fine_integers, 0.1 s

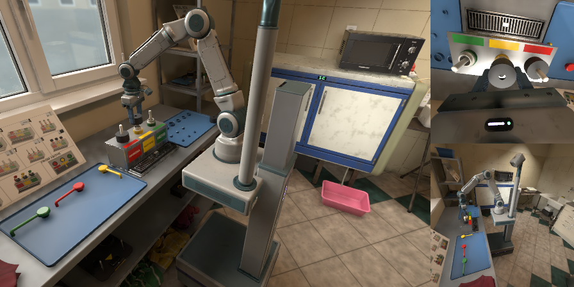R 512 117 1006, 1 0 -100, -27 96 0, 55. Base. Camera -289 777 1483, 41 -74 -52, -86 -51 5
51181,11715,100601,-4346,31056,17,5465,0,0,0

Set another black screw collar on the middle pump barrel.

51190,11703,99053,-4332,31056,18,4466,11,10,0
